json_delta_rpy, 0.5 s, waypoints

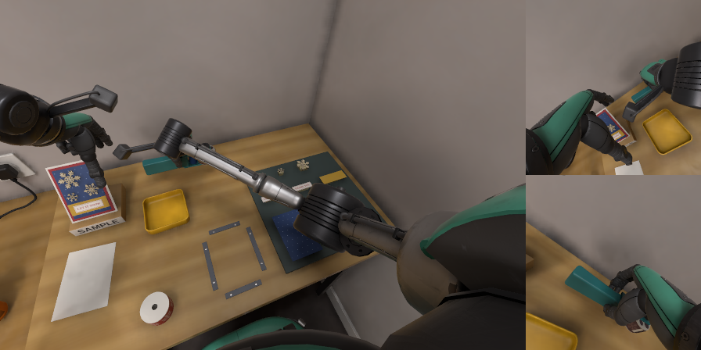R 621 17 82, 14 1 -99, 99 0 14, 24, tips 15 27 124, 23 66 125, 7 67 125, -10 43 56, -22 41 51. L 516 145 223, 0 0 -100, -100 0 0, 96, tips 15 12 123, 24 -105 124, 6 -106 125, -10 -40 66, -21 -39 60. Base. Camera 110 -30 557, 59 -26 -76, -37 -93 3

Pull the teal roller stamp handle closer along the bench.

{"right": {"position": {"x": -0.4, "y": -0.1, "z": -37.2}, "rotation": {"roll": -0.1, "pitch": 0.0, "yaw": 0.0}, "grip": 0.10, "thumb": {"thumb_x": 2.1, "thumb_y": 23.8, "thumb_z": -8.6}, "index": {"index_x": -1.4, "index_y": -11.8, "index_z": -3.6}, "middle": {"middle_x": -0.6, "middle_y": -11.4, "middle_z": -4.2}, "ring": {"ring_x": -0.3, "ring_y": -0.6, "ring_z": 0.0}, "little": {"little_x": 0.4, "little_y": 0.0, "little_z": 0.0}}, "left": {"position": {"x": -0.1, "y": -0.1, "z": 0.1}, "thumb": {"thumb_x": -0.1, "thumb_y": -0.3, "thumb_z": 0.1}, "index": {"index_x": -0.8, "index_y": -0.3, "index_z": -0.1}, "middle": {"middle_x": 0.1, "middle_y": 0.0, "middle_z": 0.0}, "ring": {"ring_x": 0.0, "ring_y": -0.1, "ring_z": 0.0}, "little": {"little_x": 0.1, "little_y": 0.0, "little_z": -0.1}}, "base": {"forward": 0.2, "left": 0.2, "turn_left": 0.0}}
